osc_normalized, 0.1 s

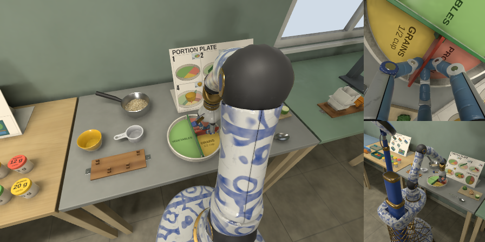R 432 -93 39, 1 -1 -100, 100 1 1, 1, tips 0 -10 145, 5 5 145, -6 5 144. Base. Head -15 49. Camera 15 131 632, 63 -17 -76, -26 -97 0

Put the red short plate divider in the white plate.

[0.000, 0.000, -0.019, 0.000, 0.000, 0.000, 0.83, 0.000, 0.000, 0.000, 0.000, 0.000, 0.000, 0.000, 0.000, 0.000, 0.000, 0.000, 0.000, 0.000, 0.000]
